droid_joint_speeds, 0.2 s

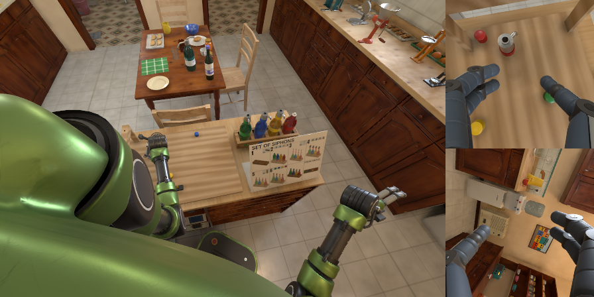R joints 9 -6 122 -34 -92 19, 514 -436 331, 64 -73 -24, 42 7 90, 80, tips 0 -49 146, 12 48 147, -12 48 147. L joints 44 -3 98 -12 -46 147, 359 620 145, -22 53 -82, 94 35 -2, 54, tips 0 36 146, 12 -34 146, -12 -34 147. Torso joints 823. Base. Camera 94 32 964, 47 24 -85, 45 -89 0

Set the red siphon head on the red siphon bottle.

[0.00, 0.00, 0.00, 0.00, 0.00, 0.00, 0.37, 0.000, 0.000, 0.000, 0.000, 0.000, 0.000, 0.000, 0.000, 0.000, 0.23, -0.12, -0.14, -0.17, 0.48, -0.12, 0.57, 0.000, 0.000, 0.000, 0.000, 0.000, 0.000, 0.000, 0.000, 0.000, 0.000, 0.000, 0.000, 0.00]
